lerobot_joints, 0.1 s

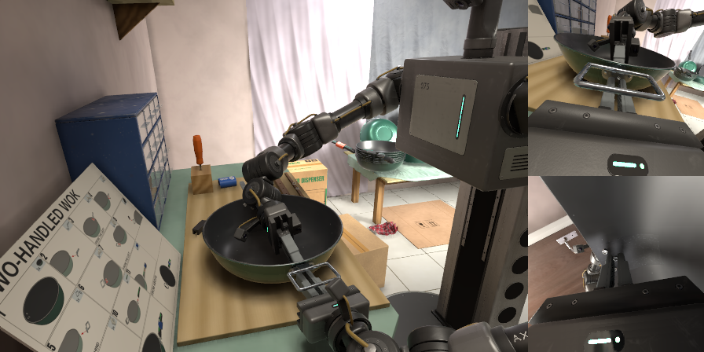R joints 67 -2 -76 55 -41 28 -36, 557 208 75, -17 93 -31, -12 -33 -93, 7. L joints 62 56 -100 84 18 52 -112, 552 240 62, 19 -98 -2, -98 -19 -2, 7. Torso joints 599. Base. Camera 701 727 475, -15 -92 -36, -98 18 -5
{"right_j1.pos": 67.3, "right_j2.pos": -1.8, "right_j3.pos": -75.5, "right_j4.pos": 55.3, "right_j5.pos": -40.9, "right_j6.pos": 28.3, "right_j7.pos": -35.7, "right_grip.pos": 7, "left_j1.pos": 61.7, "left_j2.pos": 56.2, "left_j3.pos": -99.9, "left_j4.pos": 83.6, "left_j5.pos": 17.8, "left_j6.pos": 51.9, "left_j7.pos": -112.1, "left_grip.pos": 6, "t1.pos": 598.7, "forward.pos": 0.0, "left.pos": 0.0, "turn_left.pos": 0.0}

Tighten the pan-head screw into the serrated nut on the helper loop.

{"right_j1.pos": 67.4, "right_j2.pos": -1.9, "right_j3.pos": -75.7, "right_j4.pos": 55.0, "right_j5.pos": -40.9, "right_j6.pos": 28.2, "right_j7.pos": -35.9, "right_grip.pos": 0, "left_j1.pos": 61.5, "left_j2.pos": 56.9, "left_j3.pos": -101.1, "left_j4.pos": 85.8, "left_j5.pos": 20.3, "left_j6.pos": 48.1, "left_j7.pos": -119.7, "left_grip.pos": 0, "t1.pos": 598.6, "forward.pos": 0.0, "left.pos": 0.0, "turn_left.pos": 0.0}
